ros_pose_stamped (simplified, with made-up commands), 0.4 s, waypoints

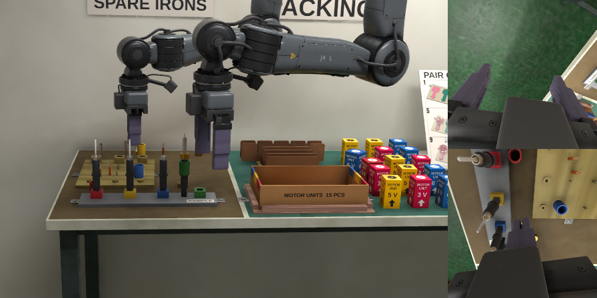R 447 -143 135, 1 0 -100, -3 -100 0, 2. L 383 253 205, 0 0 -100, 0 -100 0, 94. Base. Camera 736 1310 528, -32 -91 -27, -94 33 3
right_pose: {position: {x: 0.4467, y: -0.1426, z: 0.1346}, orientation: {x: 1.000, y: -0.017, z: 0.003, w: 0.002}}
right_gripper: {position: 0.0017}
left_pose: {position: {x: 0.3833, y: 0.2535, z: 0.2053}, orientation: {x: 1.000, y: 0.000, z: 0.000, w: 0.000}}
left_gripper: {position: 0.0940}
base: {forward: 0.0000, left: 0.0000, turn_left: 0.000}

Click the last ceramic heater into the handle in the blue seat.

right_pose: {position: {x: 0.4069, y: -0.0847, z: 0.1704}, orientation: {x: 0.995, y: -0.101, z: -0.001, w: 0.000}}
right_gripper: {position: 0.0000}
left_pose: {position: {x: 0.3832, y: 0.2538, z: 0.2053}, orientation: {x: 1.000, y: 0.000, z: 0.000, w: 0.000}}
